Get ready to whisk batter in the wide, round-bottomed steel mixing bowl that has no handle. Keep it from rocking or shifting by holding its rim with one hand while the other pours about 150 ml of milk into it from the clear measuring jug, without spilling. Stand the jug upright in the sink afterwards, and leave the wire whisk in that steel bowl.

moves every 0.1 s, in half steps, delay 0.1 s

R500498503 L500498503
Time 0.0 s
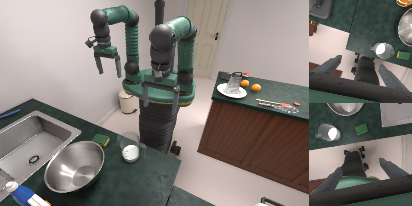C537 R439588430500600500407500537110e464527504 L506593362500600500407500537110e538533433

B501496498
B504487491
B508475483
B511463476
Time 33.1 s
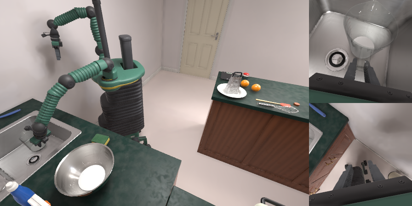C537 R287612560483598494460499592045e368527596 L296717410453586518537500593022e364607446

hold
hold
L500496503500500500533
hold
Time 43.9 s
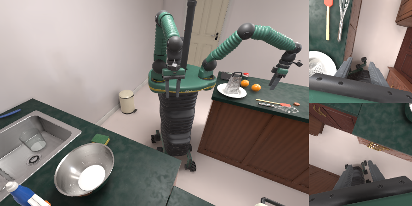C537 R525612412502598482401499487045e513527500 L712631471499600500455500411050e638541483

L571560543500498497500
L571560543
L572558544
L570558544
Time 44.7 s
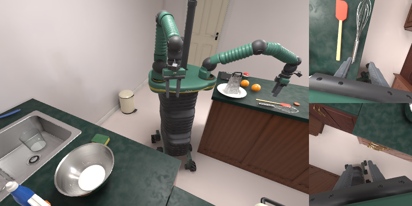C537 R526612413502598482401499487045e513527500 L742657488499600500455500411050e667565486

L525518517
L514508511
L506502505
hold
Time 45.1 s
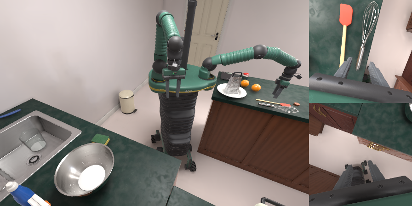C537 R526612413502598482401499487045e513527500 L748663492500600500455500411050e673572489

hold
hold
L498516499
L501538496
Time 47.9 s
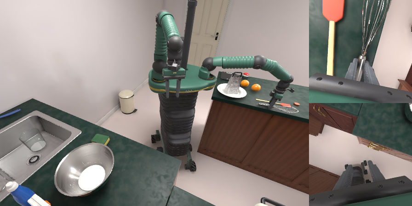C537 R525612413501598482401499487045e513527500 L750691490500600500455500411019e679589488

L499474502
L498454503500502500500
L498442503502506501500
L495438503503510502500
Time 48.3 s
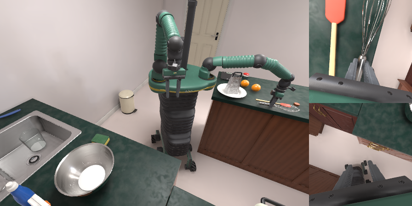C537 R526612412501598482401499487045e513527500 L750686490500600500455500411019e678587488

L498436503506514502500
L498442503510520503500
L498446503515526504500
L499450504516530505500
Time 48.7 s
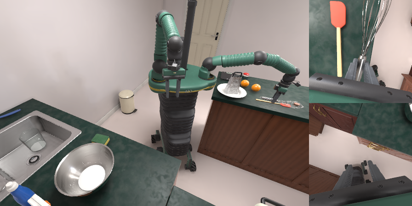C537 R525612413501598482401499487045e513527500 L750674490499600505446503416019e676582487

L498452506515532507500
L498452506515532507500
L499452507516532505500
L498452506516532505500
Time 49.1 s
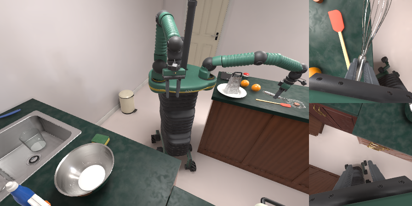C537 R525612412501598482401499487045e513527500 L750664491497598517427509432019e676582486

L499452504516532505500
L499450504516532505500
L501452506516532505500
L501452506516532505500
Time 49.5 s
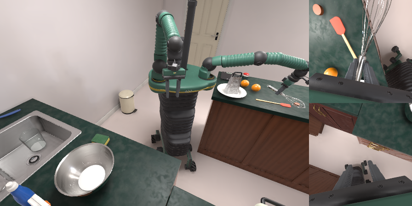C537 R525612412501598482401499487045e513527500 L751655491499596529413513453019e675581484

L499452504516532505500
L499450504516532505500
L499450504515532507500
L499450504515532507500
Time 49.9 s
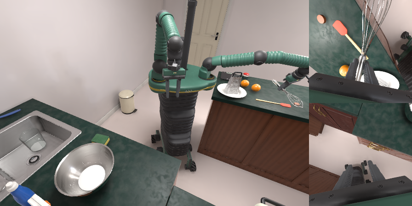C537 R525612413501598482401499487045e513527500 L752645492503591541404514477019e673579482

L501452506516532505500
L501450506516532505500
L501450506516532505500
L502450504516532505500
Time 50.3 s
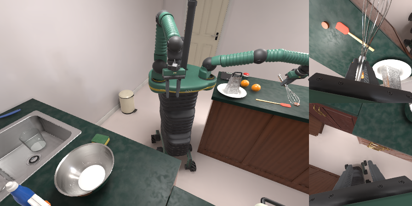C537 R525612413501598482401499487045e513527500 L753635492510586549401510502019e670576479

L502452504516530505500
L500454503515530504500
L500460503513526503500e478482483
L499466502510520503500e483490486
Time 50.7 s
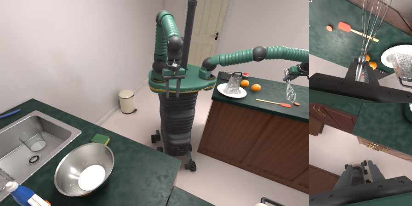C537 R525612412501598482401499487045e513527500 L754626493519581556404505526019e665570476

L499474502506514502500
L500484503504508501500
L498492503
hold
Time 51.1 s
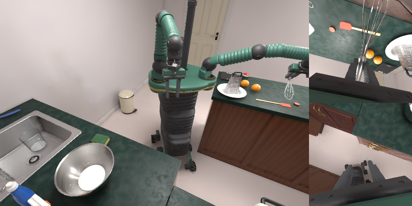C537 R525612412502598482401499487045e513527500 L754621493524578558407501537019e662568475

hold
hold
hold
hold
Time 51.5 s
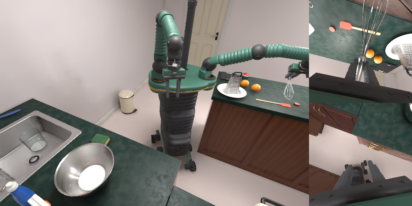C537 R525612412501598482401499487045e513527500 L754621493524578558407501537019e662568474

hold
hold
B500498497
B502490488
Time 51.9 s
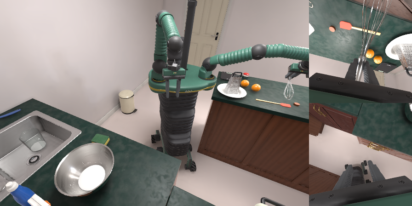C537 R525612413501598482401499487045e513527500 L754621493524578558407501537019e662568474

B503478476
B504466464
B505456453
B506448444
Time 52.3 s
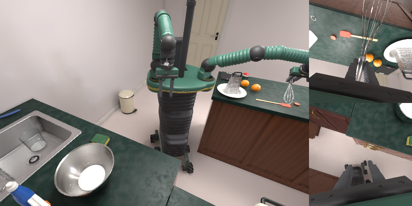C537 R512612413499598482400498493045e503527501 L746623477527578556410500544019e649567465

B505442437
B505439432
B506437429
B506437429
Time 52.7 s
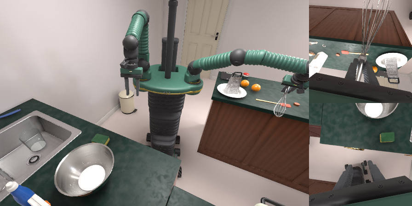C537 R463613419497598483401499513045e474527507 L705620437538578550420501560019e610566444

B505439432
R505496504 B505444437
B505450444
L506500505499502502500 B504458452
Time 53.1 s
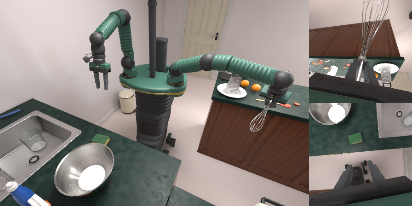C537 R416613436494598484406500533045e446527520 L657620404548577541434501575019e567568430

B504467463
B503478475
B501490488
B500498494
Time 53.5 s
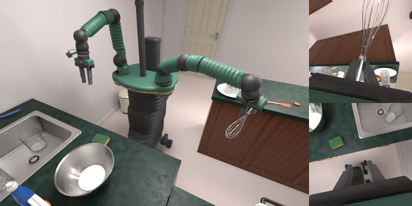C537 R391613451492598484410500544045e431527530 L626619391553578534444502583019e541568426

B501500490
B501500481
B501499471
B502498462
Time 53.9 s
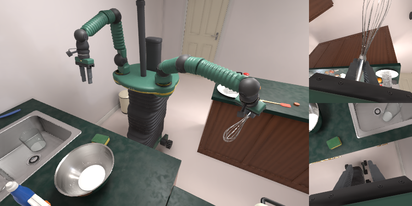C537 R391612453490598485412499547045e431527532 L623622384553578532447501585019e537568423

L487488507 B503497453
B503497445
B503498439
B503498434
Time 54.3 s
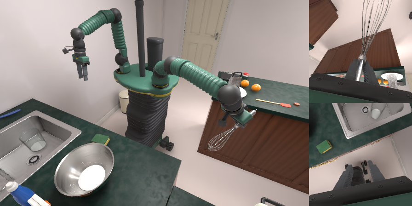C537 R379612466489598486419499559045e430527538 L599621365558578524460501592019e519567417

B504498428
B504498424
B504498422
B504497421
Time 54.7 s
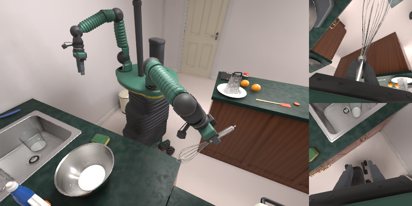C537 R367612489486598489434499575045e433527548 L560621343562578512481501598019e493567410

B504496421
B504497422
B504497425
B503497428
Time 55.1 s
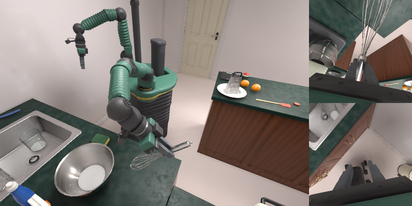C537 R359612517484598493454499589045e437527558 L511621328563578496505501600019e462567409

B503497433
B503498438
B503499445
B502499453
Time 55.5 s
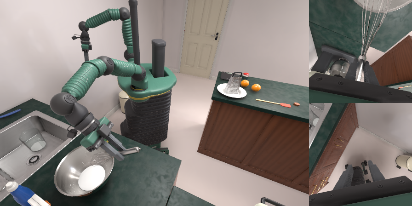C537 R358612542483598496474499597045e443527566 L467621326561578483526501597019e437567415

B502498461
B502498469
B501499478
B500500488
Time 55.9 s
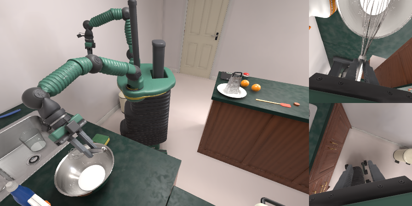C537 R360612557482598498486499599045e448527570 L441621328558578476538501593019e422568421

hold
hold
hold
hold
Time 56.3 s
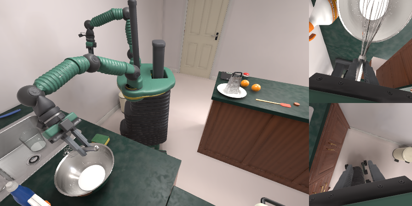C537 R361612559482598499488499599045e449527570 L437621329557578474540501592019e420568422

hold
hold
hold
hold
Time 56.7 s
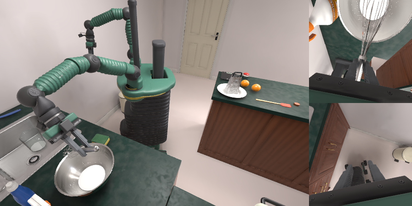C537 R360612559482598499488499599045e448527570 L437621329557578475540501592019e420567422

hold
L516522502500498500500
L529548502500496500500
L534568502
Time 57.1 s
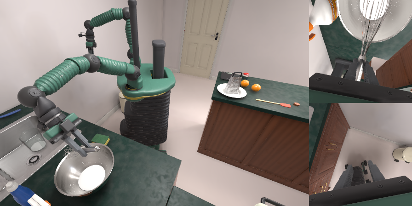C537 R361612559482598499488499599045e448527570 L438623329557578475539501592019e420568422

L532578502500498500500
L523584503498498499500
L515584504
L508580503
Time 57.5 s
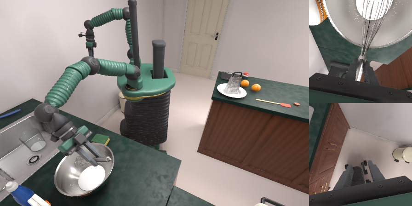C537 R361612559482598499488499599045e448527570 L444640329559578476537501593019e418571421

L503572502
L503560502
L502548504
L502534504
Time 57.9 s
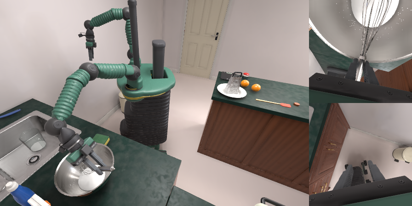C537 R360612559482598499488499599045e448527570 L445656329559577476537501593019e416578419

L500522503
L500512503
L500504503
L502500501
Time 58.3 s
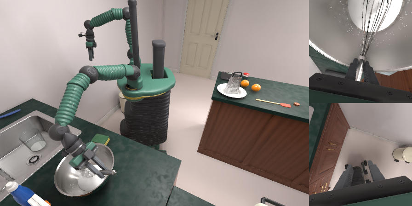C537 R361612559482598499488499599045e448527570 L445663329559577476537501593019e416581418

hold
hold
L502496504
L502496504500498500519
